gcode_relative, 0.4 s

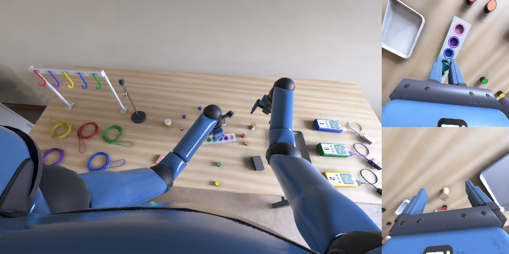R 669 -261 81, 4 4 -100, -41 -91 -5, 94. L 524 -41 43, 11 -19 -98, -86 -50 0, 20. Camera 99 12 803, 51 10 -86, 19 -98 0

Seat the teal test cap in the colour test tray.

T2 G91 G1 X1.8 Y-0.7 Z-3.6 A0.0 B0.0 C0.0 S0.0
